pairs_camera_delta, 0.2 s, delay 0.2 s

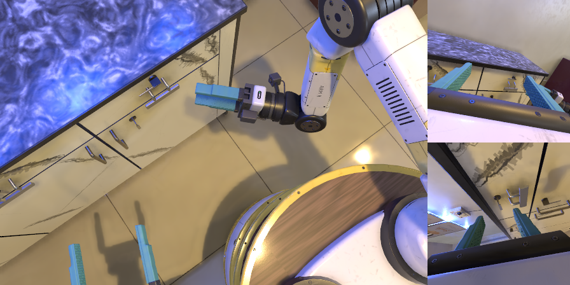R -31 -112 894, -99 -16 -1, -5 24 97, 60. L -185 174 670, -26 -92 29, 96 -29 -3, 110. Camera 1685, 0 -20 -98

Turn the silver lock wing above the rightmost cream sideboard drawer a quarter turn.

R: position x=+0 y=+1 z=+2 rotation rx=+0.0 ry=-0.1 rz=-0.1 | L: position x=+0 y=+0 z=+0 rotation rx=+0.0 ry=-0.1 rz=+0.0
